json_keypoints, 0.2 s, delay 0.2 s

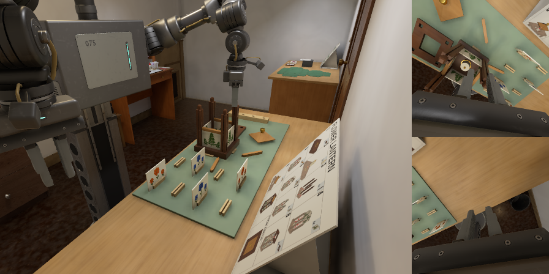R 490 -390 1086, 0 0 -100, -18 -98 0, 22. L 512 224 1039, 0 0 -100, 45 -89 0, 26. Base. Camera 866 -509 1312, -49 74 -46, 84 55 -1
{"right": {"points": [489.6, -390.3, 1205.8, 493.8, -369.4, 1085.9, 486.2, -410.9, 1085.8]}, "left": {"points": [512.8, 223.8, 1158.9, 522.8, 203.1, 1038.9, 502.0, 244.0, 1038.9]}, "base": [0.0, 0.0, 0.000]}

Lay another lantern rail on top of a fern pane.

{"right": {"points": [489.8, -390.2, 1205.8, 493.9, -369.3, 1085.9, 486.3, -410.8, 1085.8]}, "left": {"points": [570.4, 255.7, 1085.0, 585.7, 238.5, 965.1, 555.8, 273.3, 965.0]}}
